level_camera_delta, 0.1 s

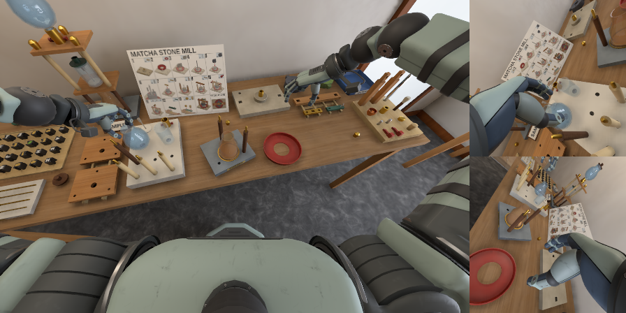R 214 362 422, 0 100 1, -94 0 33, 64, tips 12 1 105, 20 78 105, 5 78 106, -8 34 55. L -349 384 318, 1 100 1, -24 1 -97, 40, tips 13 -13 104, 20 -66 105, 5 -66 105, -9 -34 56. Base. Head 0 60. Camera 625, 0 87 50, 100 0 0

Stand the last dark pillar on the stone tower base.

R500500500500500500501t500500500i500500500m500500500r500500500 L461504488500496501501t500500500i500501500m500500500r500500500 B500500500 E501499
